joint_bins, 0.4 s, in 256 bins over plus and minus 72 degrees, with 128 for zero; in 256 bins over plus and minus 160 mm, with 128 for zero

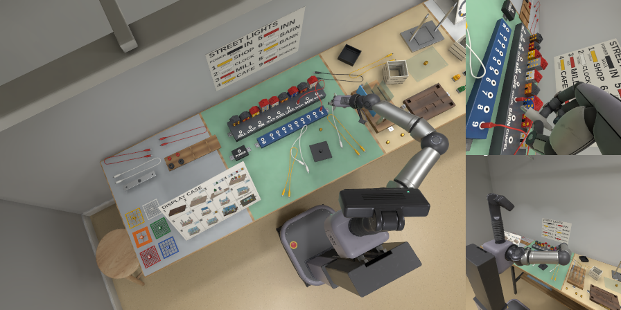R joints 115 71 49 94 -55 -27 -63, 559 -280 191, 36 -6 -93, 55 82 16, 0, tips 16 30 90, 16 47 91, 6 38 53, -9 37 47. Torso joints 825. Base. Camera 129 319 1687, 28 -4 -96, -45 -89 -9

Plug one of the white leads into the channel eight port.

144 81 70 130 145 192 147 0 128 128 128 128 128 128 128 128 128 128 128 128 128 128 128 128
